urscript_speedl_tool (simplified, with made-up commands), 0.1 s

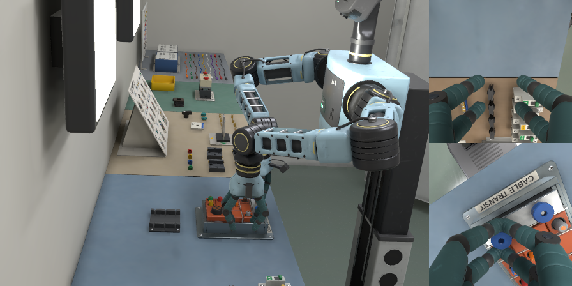R 179 756 1533, 0 100 0, -45 0 -89, 0, tips 19 -2 130, 19 6 130, -19 4 130, -19 -3 130. L 113 670 1204, 0 100 0, 100 0 5, 37, tips 19 27 131, 19 -26 131, -19 -27 131, -19 26 131. Base. Camera 1722, 2 36 93, 100 -6 0

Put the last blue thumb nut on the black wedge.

right: speedl(in_tool([-0.001, -0.001, 0.014, 0.00, 0.00, 0.00]), a=5)
right: rq_move(255)
right: set_thumb([0.000, 0.000, 0.000])
right: set_index([0.000, 0.000, 0.000])
right: set_middle([0.000, 0.000, 0.000])
right: set_ring([0.000, 0.000, 0.000])
left: speedl(in_tool([0.000, 0.000, 0.000, 0.00, 0.00, 0.00]), a=5)
left: rq_move(170)
left: set_thumb([0.000, 0.000, 0.000])
left: set_index([0.000, 0.000, 0.000])
left: set_middle([0.000, 0.000, 0.000])
left: set_ring([0.000, 0.000, 0.000])
set_base([0.000, 0.000, 0.00])
